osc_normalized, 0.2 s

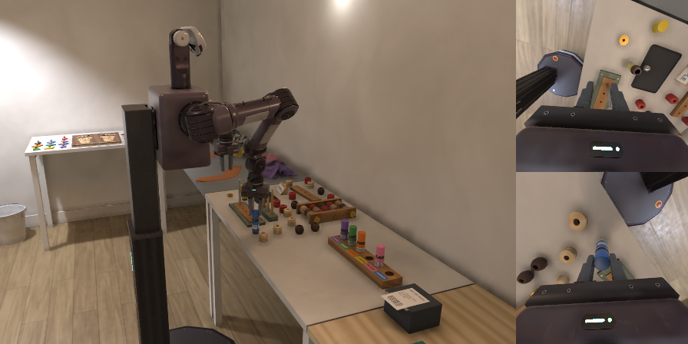R 346 27 97, 0 0 -100, -83 55 0, 28. L 332 389 189, 0 0 -100, 98 20 0, 32. Base. Camera -255 -1576 809, 34 89 -30, 93 -36 0

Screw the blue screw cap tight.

[-0.003, 0.001, -0.008, 0.000, 0.000, 0.000, 1.00, 0.000, 0.000, 0.000, 0.000, 0.000, 0.000, 0.42, 0.000, 0.000, 0.000]
